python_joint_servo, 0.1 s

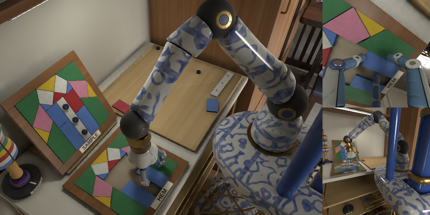R joints -25 40 43 107 -36 54 -102, 301 348 31, -1 -12 -99, -99 -15 3, 58, tips 0 -37 146, 31 18 146, -32 19 146. Torso joints 527. Base. Camera -59 680 845, 46 -51 -73, -75 -66 -1
arm.servo_j([-0.430, 0.701, 0.747, 1.867, -0.634, 0.949, -1.786])
arm.gripper.move(0.058)
arm.move_thumb(0.000, -0.037, 0.146)
arm.move_index(0.031, 0.018, 0.146)
arm.move_middle(-0.032, 0.019, 0.146)
torso.move(0.527)
base.move(0.000, 0.000, 0.000)

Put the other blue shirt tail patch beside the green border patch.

arm.servo_j([-0.400, 0.674, 0.766, 1.887, -0.623, 0.919, -1.800])
arm.gripper.move(0.057)
arm.move_thumb(0.000, -0.036, 0.146)
arm.move_index(0.032, 0.018, 0.146)
arm.move_middle(-0.032, 0.020, 0.146)
